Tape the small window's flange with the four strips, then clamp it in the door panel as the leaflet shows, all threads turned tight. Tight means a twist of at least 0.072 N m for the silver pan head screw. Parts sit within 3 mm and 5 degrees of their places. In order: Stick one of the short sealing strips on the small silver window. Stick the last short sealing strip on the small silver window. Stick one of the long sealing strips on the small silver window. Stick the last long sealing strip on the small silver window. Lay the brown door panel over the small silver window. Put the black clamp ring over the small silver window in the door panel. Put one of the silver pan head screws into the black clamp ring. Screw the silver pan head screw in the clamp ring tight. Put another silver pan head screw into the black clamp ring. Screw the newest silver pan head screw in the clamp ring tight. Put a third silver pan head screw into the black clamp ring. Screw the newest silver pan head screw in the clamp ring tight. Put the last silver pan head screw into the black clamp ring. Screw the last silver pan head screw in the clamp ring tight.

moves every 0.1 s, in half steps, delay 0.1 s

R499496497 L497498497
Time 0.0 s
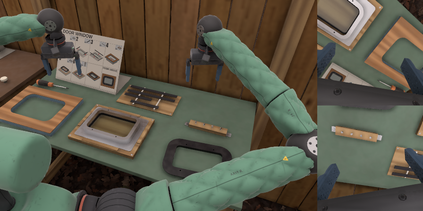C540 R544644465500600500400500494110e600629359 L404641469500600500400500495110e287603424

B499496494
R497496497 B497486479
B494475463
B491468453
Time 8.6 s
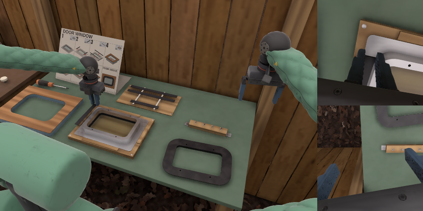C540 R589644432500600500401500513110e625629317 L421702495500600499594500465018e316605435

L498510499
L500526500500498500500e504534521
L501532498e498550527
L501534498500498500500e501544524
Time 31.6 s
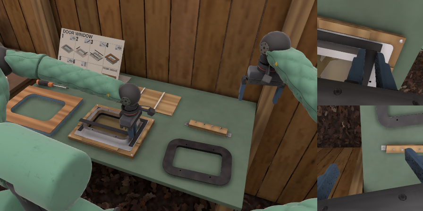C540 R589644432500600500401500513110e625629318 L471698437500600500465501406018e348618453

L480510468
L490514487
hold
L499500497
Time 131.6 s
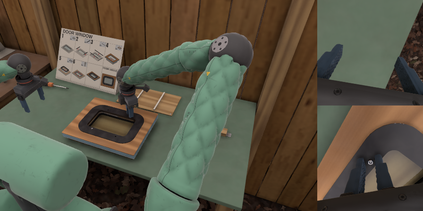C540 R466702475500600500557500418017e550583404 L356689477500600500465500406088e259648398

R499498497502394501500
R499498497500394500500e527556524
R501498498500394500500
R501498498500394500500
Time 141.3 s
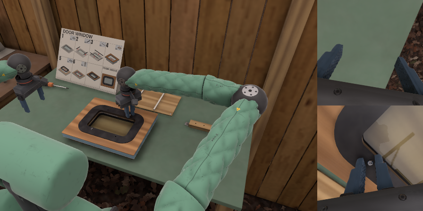C540 R465703475500600500422500437017e577633415 L356689477500600500465500406088e259648398

hold
hold
hold
hold
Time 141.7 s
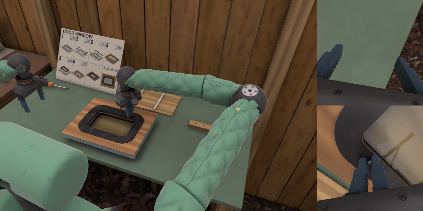C540 R465703475500600500422500437008e576633416 L356689477500600500465500406088e259648398

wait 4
R499498497
hold
hold
R499500497500544500500
R499500497500590500500e490490504
R501500498502604501500
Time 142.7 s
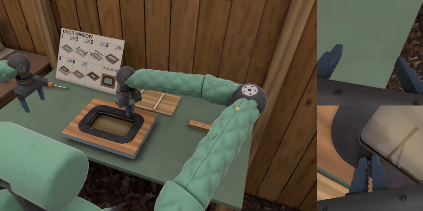C540 R465703475500600500410500456008e576632416 L356689477500600500465500406088e259648398

R501500498502606501500e490486503
R501500498499606502500
R501500498499604502500e488482504
R501500498500606500500
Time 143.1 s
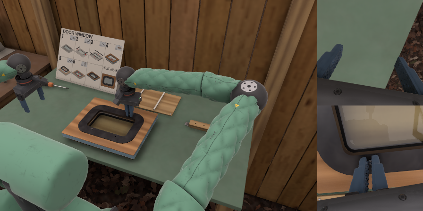C540 R465703475500600500406500534008e575628415 L356689477500600500465500406088e259648398

R501500496502606501500
R501500496502604501500e487480501
R501500496500604500500
R501500496500606500500e481478503
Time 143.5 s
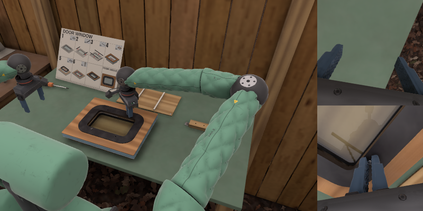C540 R465703475500600501459499591008e574622414 L356689477500600500465500406088e259648398

R501500496500604500500
R501500496500604500500e481478503
R501500496499604502500
R501500496499604502500e480476503
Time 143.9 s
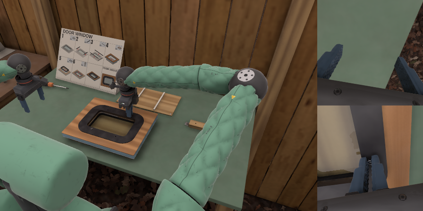C540 R465703475500600501537499593008e571615412 L356689477500600500465500406088e259648398

R502500494500604500500
R502500494498604499500e473470502
R502500494498604499500
R501500496500604500500
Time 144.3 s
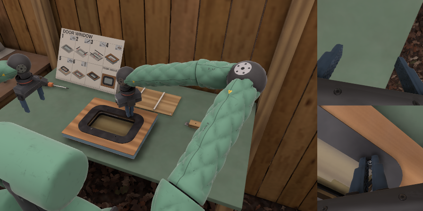C540 R465703475500600500592500539008e568608411 L356689477500600500465500406088e259648398

R501500496500606500500e470468501
R501500496500604500500
R501500496500604500500e465464501
R501500496500606500500
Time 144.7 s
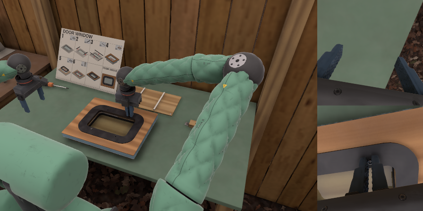C540 R465703475500600501592500461008e563599409 L356689477500600500465500406088e259648398

R500500496500604500500
R500500496499604502500e456462497
R500500496499604502500
R500500496500602500500
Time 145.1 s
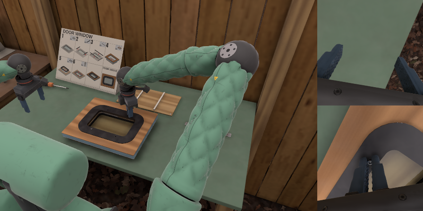C540 R465703475500600500536501407008e555589406 L356689477500600500465500406088e259648398

R501500496500598500510
R501500498500560500500
hold
hold
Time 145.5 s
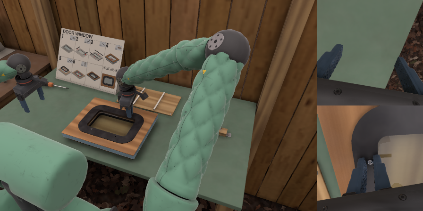C540 R465703475500600501480501402018e547580403 L356689477500600500465500406088e259648398

hold
R501496496
hold
hold
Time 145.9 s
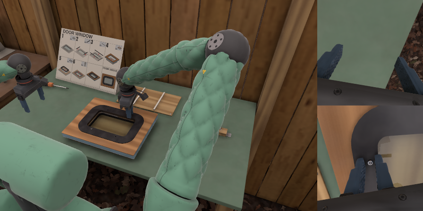C540 R465703475500600500480500402018e547580403 L356689477500600500465500406088e259648398

hold
R503498499500456500500
R503496499500410500500
R504498500500394500500
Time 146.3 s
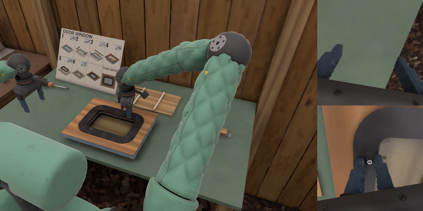C540 R465703475500600500503500400018e549582404 L356689477500600500465500406088e259648398

R503498499500394500500e535558527
R501498496500396500500
R500498496500394500500
R501498498500396500500e523552522
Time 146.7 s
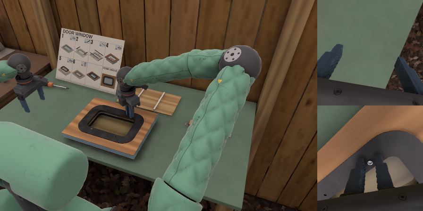C540 R465703475500600500574500433018e559593407 L356689477500600500465500406088e259648398

R501498498500394500500
R501498498500394500500
R501498496500392500500e516550519
R503498497500394500500
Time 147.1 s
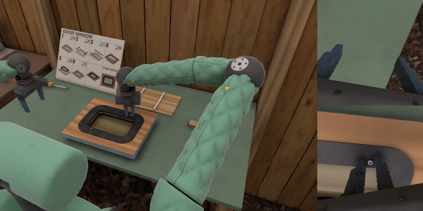C540 R465703475500600500600500507018e565603410 L356689477500600500465500406088e259648398

R501498498500394500500e512544518
R501498498500394500500
R501498498500394500500e511542515
R501498496500394500500
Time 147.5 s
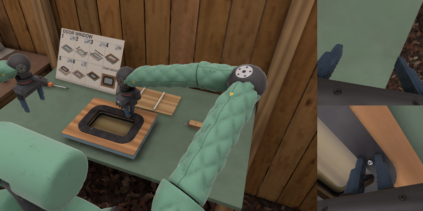C540 R465703475500600500564500577018e569611412 L356689477500600500465500406088e259648398

R501498496500394500500e507538514
R501498498500396500500
R501496498499394502500e506536513
R503498499500394500500
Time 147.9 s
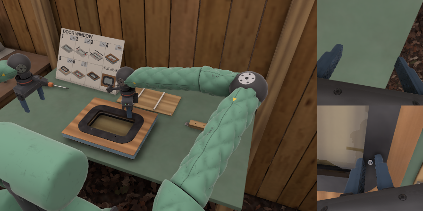C540 R465703475500600500489500599018e572619413 L356689477500600500465500406088e259648398

R503498499500392500500e501532513
R501498496500394500500
R501498498500396500500
R501498498500396500500e499532513
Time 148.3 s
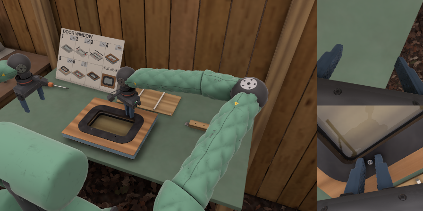C540 R465703475500600500420500560018e574625414 L356689477500600500465500406088e259648398

R501498498500394500500
R501496496500392500500e500528511
R501498496500394500500
R501498498500392500500e497526512
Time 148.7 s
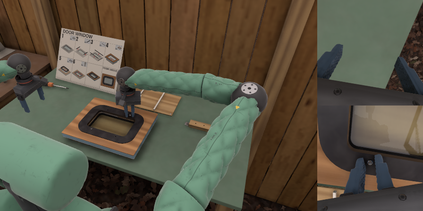C540 R465703475500600500401500485018e576630415 L356689477500600500465500406088e259648398

R503500499500400500500
R503496499500440500500
R501496496
hold
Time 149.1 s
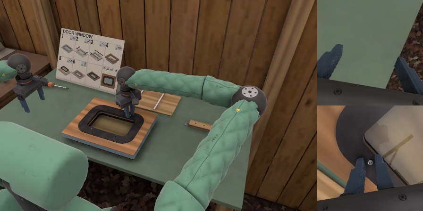C540 R465703475500600500426500433018e577634416 L356689477500600500465500406088e259648398

R501498498500500500483
hold
hold
hold
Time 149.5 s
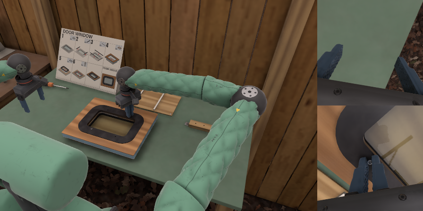C540 R465703475500600500426500433008e577634416 L356689477500600500465500406088e259648398

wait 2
R501498496500546500500e492492503
R501498496500590500500
R501498496500606500500
R501498496500606500500e488484504
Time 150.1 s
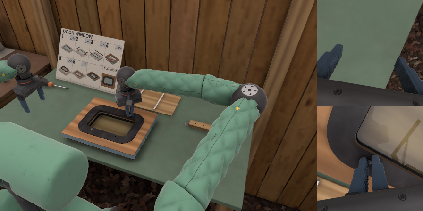C540 R465703475500600500404500470008e576632416 L356689477500600500465500406088e259648398

R501498496500606500500
R501498496500604500500e488482504
R501498496500606500500
R501498496500606500500e486480503
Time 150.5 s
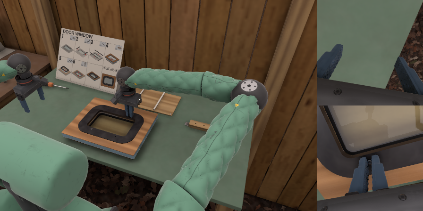C540 R465703475500600500413500549008e575627415 L356689477500600500465500406088e259648398

R501498496500604500500
R501498498500604500500e483480504
R501498498500608500500
R501498498500604500500e481478503
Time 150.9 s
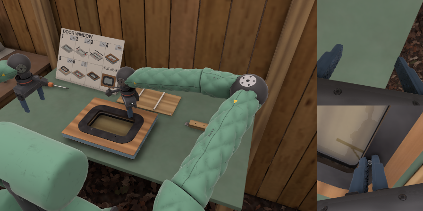C540 R465703475500600500475500597008e573621414 L356689477500600500465500406088e259648398

R501498496500606500500
R501498496500606500500e482476501
R501498498500604500500
R501498498500604500500e477474504
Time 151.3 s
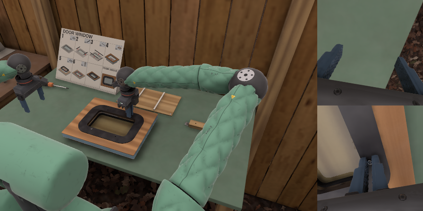C540 R465703475500600500552500586008e571615412 L356689477500600500465500406088e259648398

R501498498500608500500
R503498499500608500500e476470501
R503498499500606500500
R503498499501604498500e472468500
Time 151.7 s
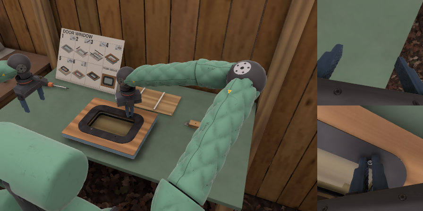C540 R465703475500600499598501521008e567607411 L356689477500600500465500406088e259648398

R503498499501606498500
R501498498500606500500e466464499
R501498498502606501500
R503498499501604498500
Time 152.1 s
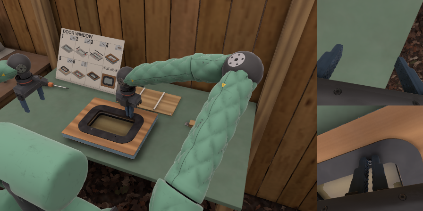C540 R465703475499600500583500445008e562599409 L356689477500600500465500406088e259648398

R503498499500608500500e458460498
R503498499500604500500
R503498499501606498500
R503498499501600498510
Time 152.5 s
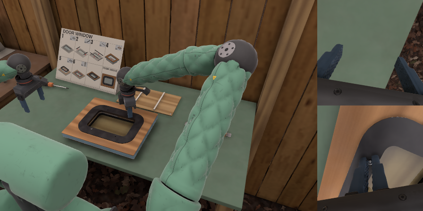C540 R465703475500600500517500401008e554588406 L356689477500600500465500406088e259648398

R503498499500560500509
R503498499500520500500
hold
hold
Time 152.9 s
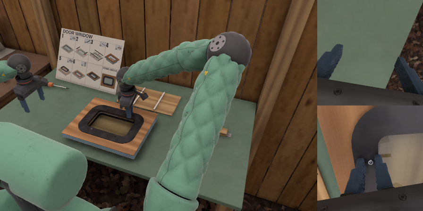C540 R465703475500600500480500402017e548582404 L356689477500600500465500406088e259648398

hold
hold
R501496496500456500500
R501496496500410500500
R503496497500396500500e538556524
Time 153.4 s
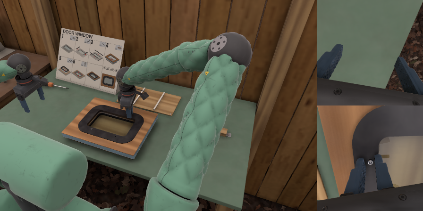C540 R465703475500600500494500400017e550584405 L356689477500600500465500406088e259648398

R501494498500396500500
R499494497500394500500
R501496498500392500500e528554522
R501496498502394501500
